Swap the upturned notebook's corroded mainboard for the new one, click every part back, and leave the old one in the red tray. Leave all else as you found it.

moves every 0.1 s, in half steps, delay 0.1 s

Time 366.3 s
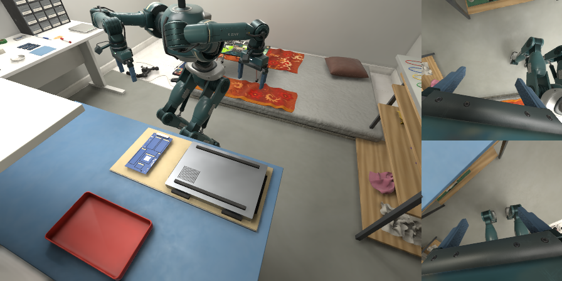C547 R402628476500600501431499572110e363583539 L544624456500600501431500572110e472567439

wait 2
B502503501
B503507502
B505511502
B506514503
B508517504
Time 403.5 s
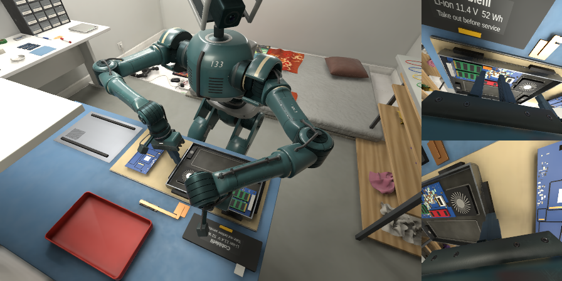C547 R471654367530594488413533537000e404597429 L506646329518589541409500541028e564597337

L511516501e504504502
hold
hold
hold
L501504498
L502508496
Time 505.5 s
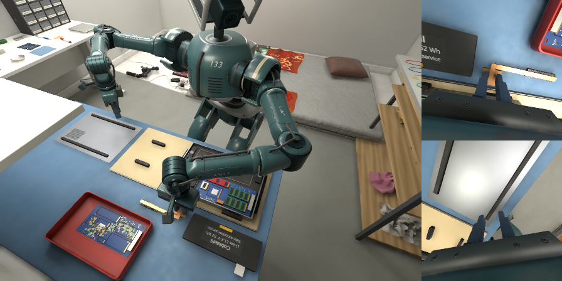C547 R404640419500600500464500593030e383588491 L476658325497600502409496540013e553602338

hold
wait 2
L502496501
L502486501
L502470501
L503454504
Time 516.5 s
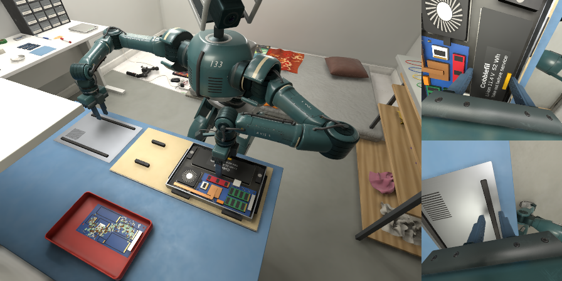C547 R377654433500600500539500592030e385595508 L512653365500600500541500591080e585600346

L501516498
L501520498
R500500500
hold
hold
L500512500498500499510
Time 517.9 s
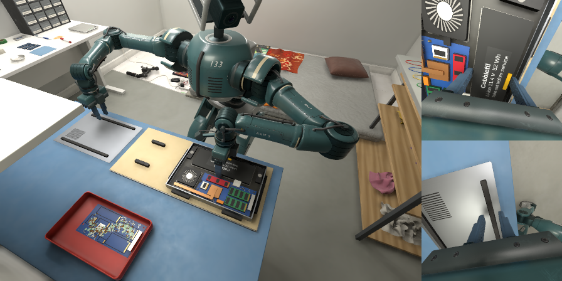C547 R377654433500600500539500592030e385595508 L512653364501600499541501591082e585600346

R499518502501500498500 L502478501
R499520502 L500458496
R500518500 L498444486500500500460
R500512500 L497442456500500500460
L497450428501500498460
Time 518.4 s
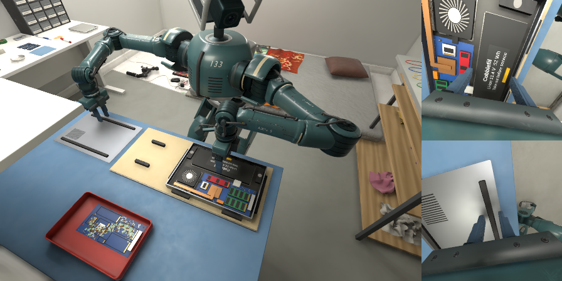C547 R377658434501600500539499592030e385596508 L512645363501600499541501591078e585597346

L497468405503500499461
L495484395500500500500
L496496403
L498500412
L497504432
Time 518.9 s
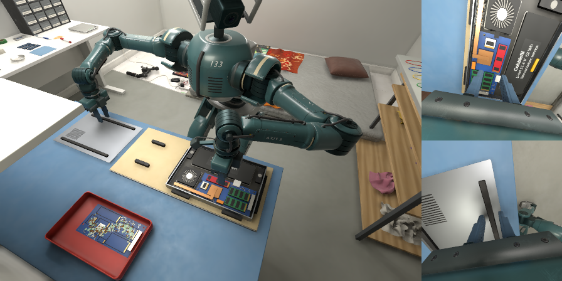C547 R377659434501600500539500592030e385596508 L511637339501600500541500591033e584596346

L498508454e495496497
L499506479
L499502493
hold
hold
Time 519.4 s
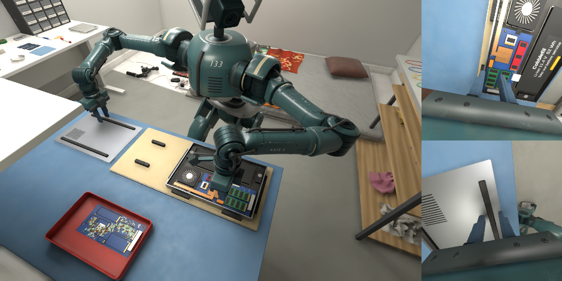C547 R377659434501600500539500592030e385596508 L510638329501600499541500591030e583595345

R500500500500500500470
hold
hold
hold
hold
hold
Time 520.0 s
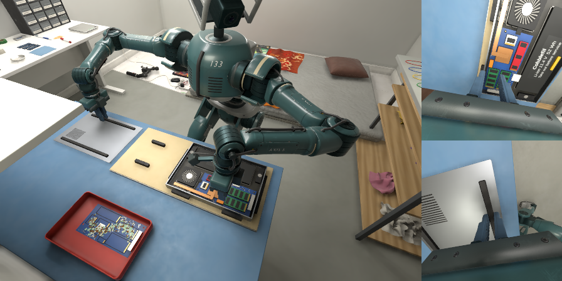C547 R377659434501600500539500592012e385596508 L510638329501600499541500591030e583595345

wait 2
R500490500
R503476499
R509456495
R520442490
R546444478e497478483
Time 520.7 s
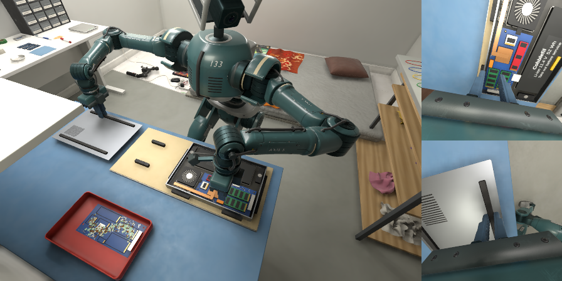C547 R378652433500600501539499592011e385595508 L510638329501600499541500591030e583595345

R574456467e494476471
R591474459e492478461
R593490458
R597498456498498499500
R598500454
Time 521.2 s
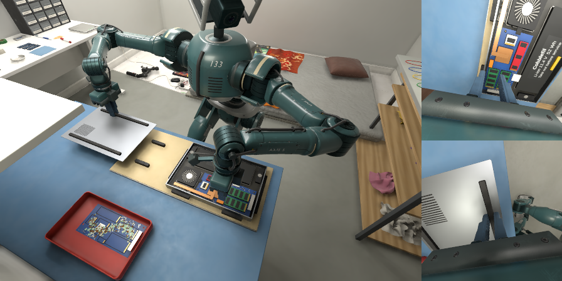C547 R399644424500600501539499592011e384589498 L510638329501600499541500591030e583595345

R597500456
R596498457
R596498457e509480416
R599500456
R597500456
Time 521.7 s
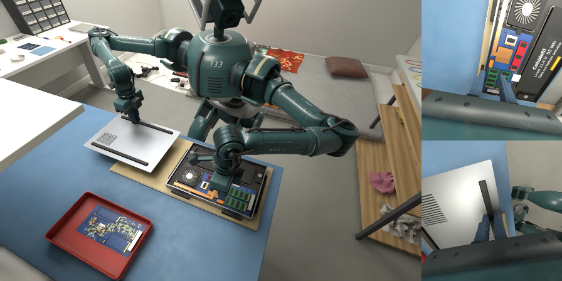C547 R426644412500600501539499592011e384586477 L510638329501600499541500591030e583595345

R597498456
R597498456
R597498456
R594500457
R596500457e556488416
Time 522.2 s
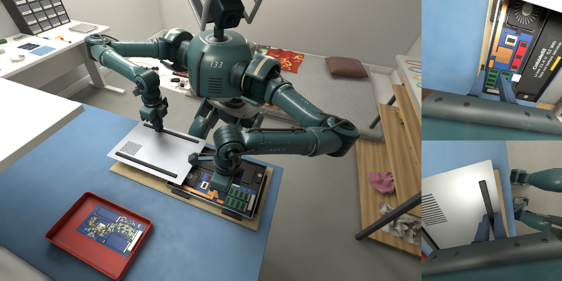C547 R452644400500600501539499592011e393583450 L510638329501600499541500591030e583596345

R599498456
R596498457
R597498456
R594498457
R596500457
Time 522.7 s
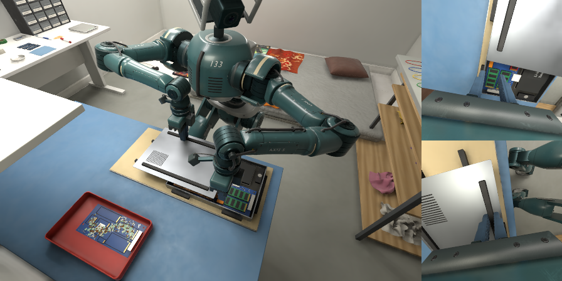C547 R478644389500600501539499592011e412581428 L510638329501600499541500591030e583595345

R593500458
R588502460
R576504466
R554508475
R533510483
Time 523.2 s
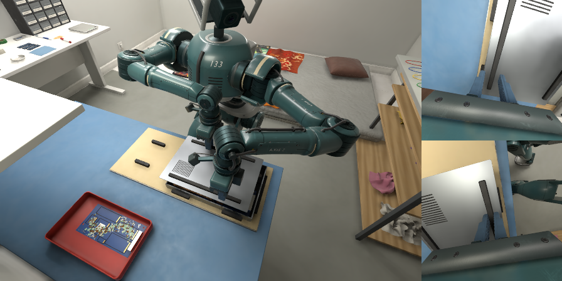C547 R501645379499600501539500592011e434583415 L510638329501600499541500591030e583595345

R514508489
hold
R500498500
hold
hold
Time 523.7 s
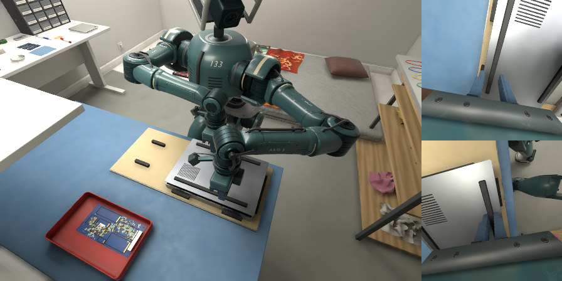C547 R504647377500600500539500592011e439584413 L510638329501600499541500591030e583595345

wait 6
R500504496496500498500 L500504500
R499510493496502500500 L497510501502500501500
R501512494496502500500 L497516501
R502510496496500500500 L500520500
R500508500 L502520501
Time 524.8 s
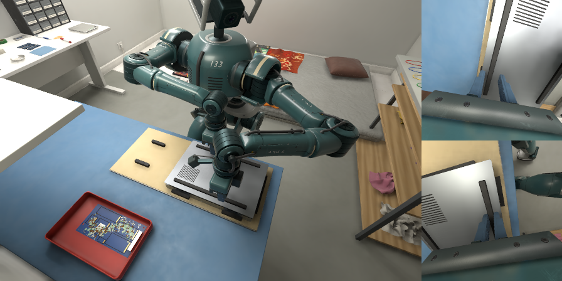C547 R504649376500600498540502592011e439584413 L510641329501600500541499591030e583596345

R500508500 L500520500
R498506499 L500518500
R497502501 L500516500
R497502501499500502500 L500514500
R499502502 L500514500
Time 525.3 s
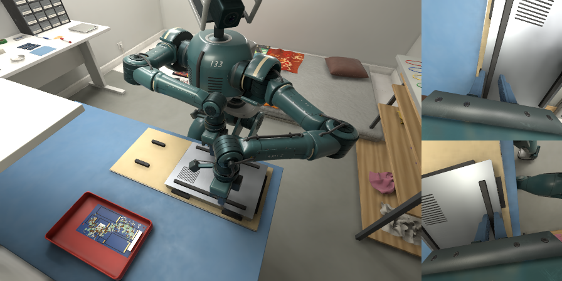C547 R504650376500600498539502592011e438585413 L510645329501600500541499591030e583597345

R503502504 L500512500
R504502506501500503500 L500510500
R503502504502500501500 L501510498
R501502503503500499500 L501510498
R501504503 L500510500
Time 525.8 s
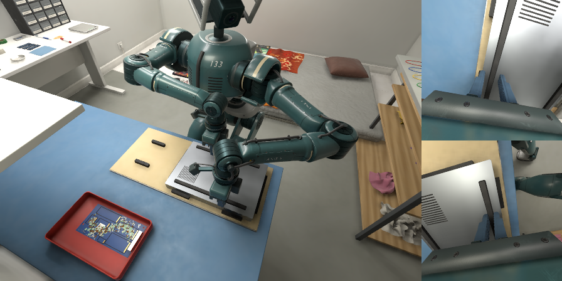C547 R504650377500600499539501592011e439585413 L510649329501600500541499591030e583598345

R500506500503500499500 L500512500
R500510500 L500512500
R500514500 L500516500500500500500
R500514500
R500514500 L501516503
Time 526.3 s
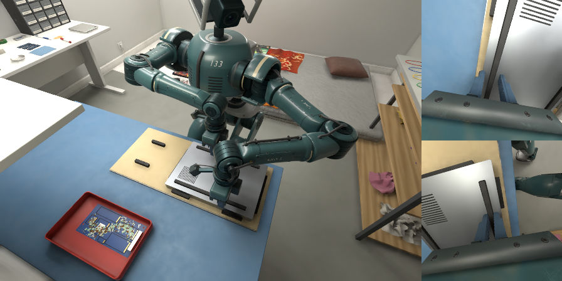C547 R504651376500600500540500592011e439586412 L510650329500600500541500591030e583599345

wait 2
R500506500 L500508500
R500502500503500499519 L499502502
L501500503
R501500503
hold
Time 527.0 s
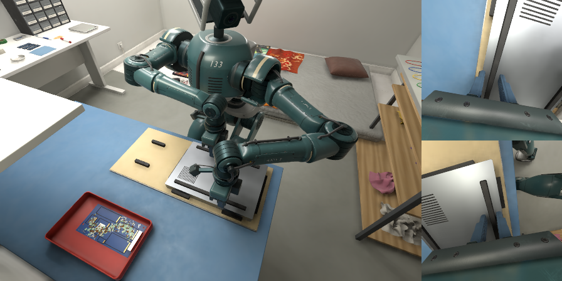C547 R504651376500600500540500592026e439586412 L510650329501600500541500591030e583599345

hold
hold
R500490500 L500490500
R500478500 L500478500
R497466501 L502464501
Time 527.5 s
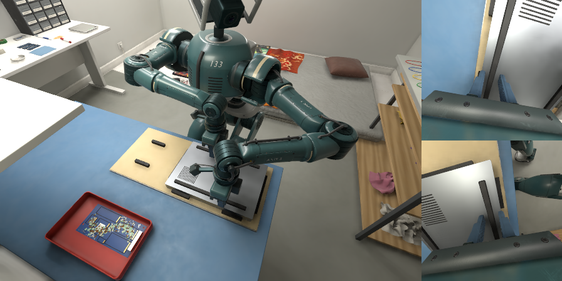C547 R504650377500600501539499592030e439586413 L510649329501600500541500591030e584599345

R491456505500500500540 L509456504500500500540
R477446516 L526446510
R460440527 L544440519
R444444538 L562444528
R434452544 L574452531
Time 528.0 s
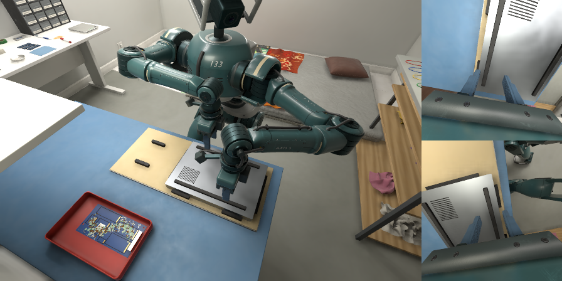C547 R499637380500600501540499592052e433579416 L515636331500600500541500591054e588596348

R430458548 L577460533
R430462548 L577464533502500501500
R434466544 L574468531
R445472536 L563472526
R458478527 L546478520
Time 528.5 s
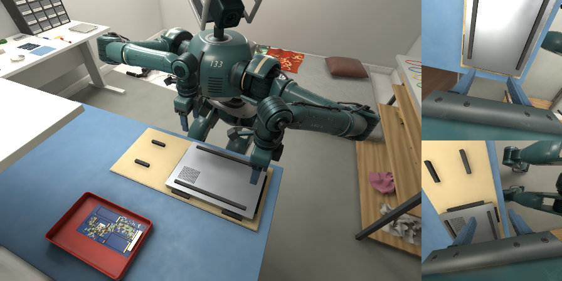C547 R481626392501600500540499592070e415574428 L536625339500600499541501591070e604596360

R473486518 L530486512
R487494509499500502500 L515494505
hold
hold
L500500500
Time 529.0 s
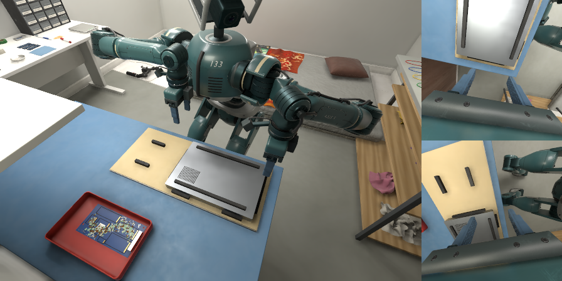C547 R475622396500600500539500592070e409573433 L543621342500600500541500591070e609597365

hold
hold
hold
hold
hold
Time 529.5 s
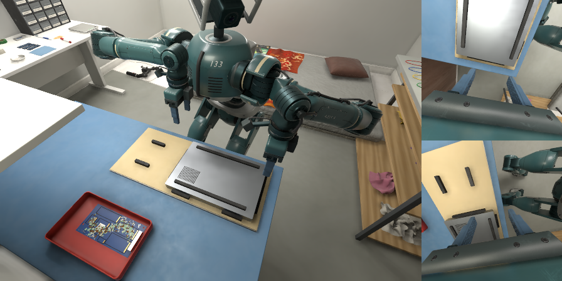C547 R475622396500600500540500592070e410573433 L543621342500600500541500591070e609596365

hold
hold
hold
hold
hold
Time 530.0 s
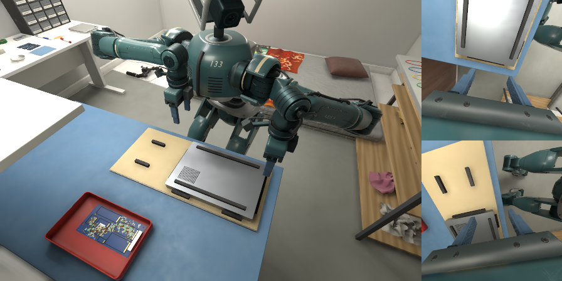C547 R475622396500600500540500592070e410573433 L543621342500600500541500591070e609596365

done
